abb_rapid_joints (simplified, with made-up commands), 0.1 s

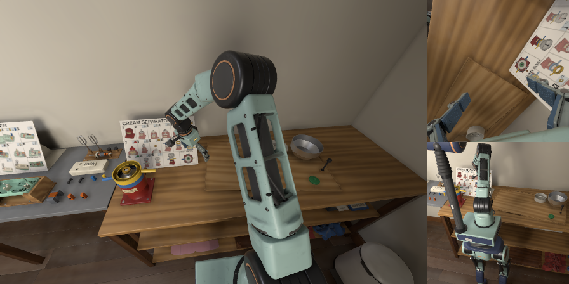R joints -8 38 22 95 -38 49 95, 564 155 183, 19 -19 -96, 71 70 0, 138. Torso joints 418. Base. Camera 3 126 761, 74 -8 -67, -11 -99 0
MoveAbsJ [-7.7,38.4,21.6,95.4,-37.8,49.3,95.3], v10, fine, tool0;
g_MoveTo 137.8;
Set_torso [418.0];
Set_base [0.0,0.0,0.0];

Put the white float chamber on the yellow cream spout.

MoveAbsJ [-3.3,38.6,20.0,96.9,-38.9,46.3,92.8], v400, fine, tool0;
Set_base [-0.2,-0.1,0.0];
